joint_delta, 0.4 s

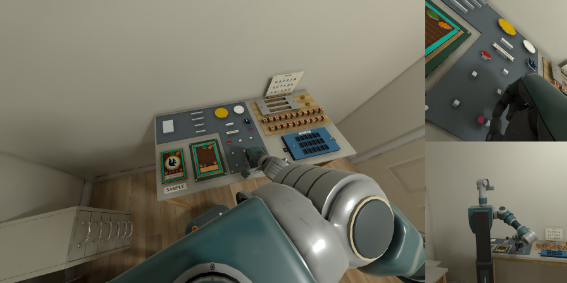R joints -57 36 13 135 2 -45 46, 254 -309 21, 5 -2 -100, 97 -26 5, 0, tips 18 37 105, 20 50 107, 7 44 68, -10 42 60, -21 40 54. Torso joints 786. Base. Head -28 60. Camera 108 -35 666, 44 -23 -87, -46 -89 0

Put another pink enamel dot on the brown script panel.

R519484475502479486496509t500491503i498514501m500498504r500499505l501498503 B500500500
